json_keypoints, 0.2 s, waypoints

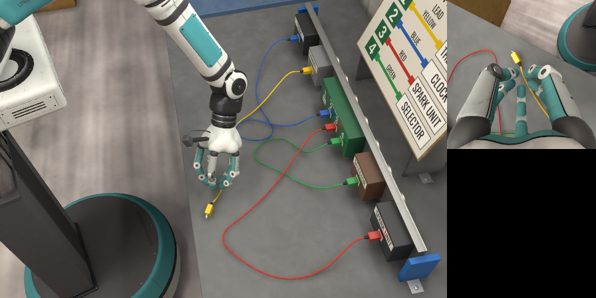R 422 -340 56, -40 -41 -82, 57 59 -57, 25, tips 0 -21 146, 19 -6 147, 12 17 146, -12 16 147, -19 -6 147. Base. Camera 231 -938 1016, 21 56 -80, 90 -43 -7
{"arm": {"points": [470.0, -291.1, 154.4, 409.3, -353.4, 68.8, 434.8, -327.0, 43.2], "thumb": [0.0, -20.5, 146.4], "index": [18.6, -5.9, 146.8], "middle": [12.2, 16.5, 146.2], "ring": [-12.1, 16.1, 147.0], "little": [-19.0, -6.3, 146.7]}, "base": [0.0, 0.0, 0.000]}

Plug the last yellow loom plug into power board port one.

{"arm": {"points": [443.2, -316.8, 145.4, 382.5, -379.1, 59.8, 408.1, -352.6, 34.1], "thumb": [0.0, -20.6, 146.4], "index": [18.9, -6.0, 146.9], "middle": [12.2, 16.6, 146.2], "ring": [-11.9, 15.9, 146.8], "little": [-18.9, -6.3, 146.7]}, "base": [0.4, 0.2, 0.000]}
